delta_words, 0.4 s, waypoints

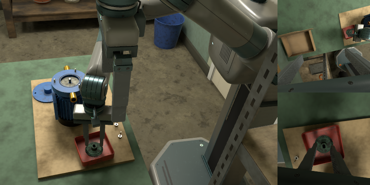R -76 877 701, 0 100 0, -100 0 -2, 40. L -13 388 439, 0 100 0, -20 0 98, 128. Camera 1761, 6 66 74, 100 -9 0

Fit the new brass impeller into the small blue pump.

R left 9 up 140 away 34 ccw 7 L right 0 tipaway 0
